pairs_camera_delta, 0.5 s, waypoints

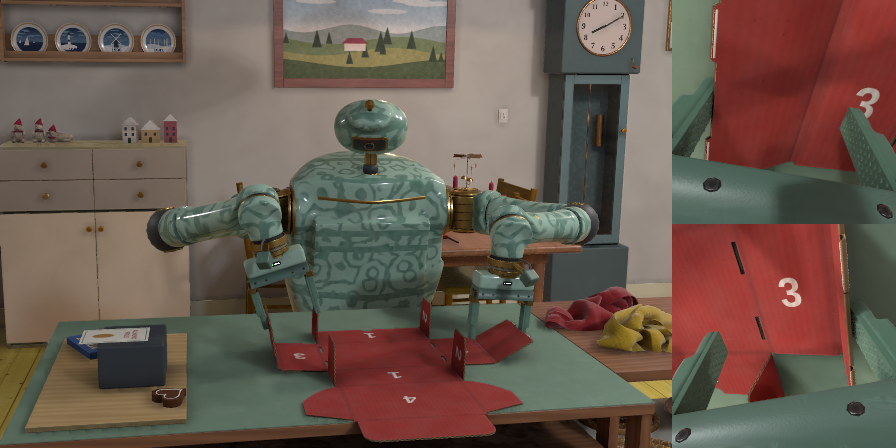R -85 169 1614, 27 94 21, -95 29 -11, 90. L 316 214 1687, -8 98 16, -98 -6 -16, 90. Base. Camera 545, 1 -98 -18

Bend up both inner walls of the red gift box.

R: position x=+53 y=+5 z=+10 rotation rx=+3.4 ry=+2.9 rz=-18.6 grip=-1 | L: position x=-2 y=+0 z=+0 rotation rx=+0.1 ry=+0.0 rz=+0.3 grip=-1 | base forward=+0 left=+0 turn_left=+0.0
